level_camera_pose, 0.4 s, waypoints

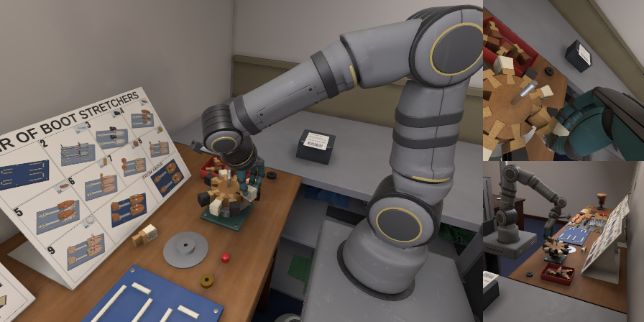R 39 367 471, 2 100 -2, 63 0 77, 13, tips 13 26 105, 20 52 105, 5 52 105. Base. Camera 486, 3 53 85, 100 -6 0
R510592368502600498563500577013t500500500i500500500m500500500 B500500500

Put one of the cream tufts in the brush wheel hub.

R510593368503600498563500577000t502516495i499494498m499491496
